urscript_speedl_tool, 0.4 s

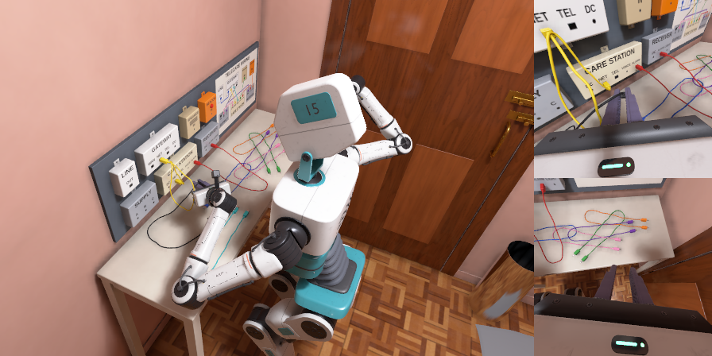R 292 886 1420, -38 87 33, 65 0 76, 31. L -210 979 1065, -49 40 77, 85 0 53, 12. Base. Camera 1117, 4 66 75, 100 -6 0

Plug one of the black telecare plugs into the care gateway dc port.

speedl(in_tool([0.000, 0.000, 0.000, 0.00, 0.00, 0.00]), a=5) # right
rq_move(194) # right
speedl(in_tool([0.125, 0.033, -0.045, 0.39, 0.19, -0.15]), a=5) # left
rq_move(255) # left
set_base([0.000, 0.000, 0.000])
